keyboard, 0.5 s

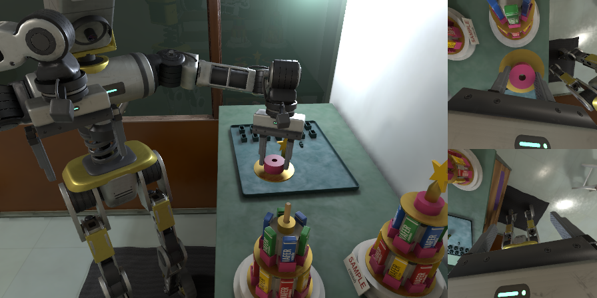R -244 305 438, 0 100 0, -82 0 -57, 110. L 112 438 606, -6 99 -16, -94 0 33, 48. Base. Camera 1525, -1 55 84, 100 2 0

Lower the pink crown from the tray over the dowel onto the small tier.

L> d3 r47 s108 x4
